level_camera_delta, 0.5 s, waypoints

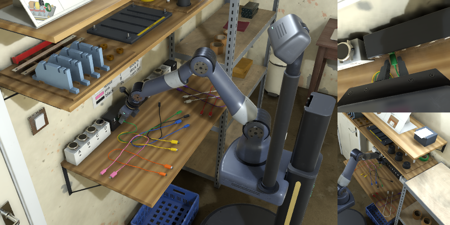R -239 1114 1423, -43 87 23, 49 1 87, 23. Base. Camera 2085, -1 60 80, 100 1 0

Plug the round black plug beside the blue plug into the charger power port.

R540461503500525500505 B500500500
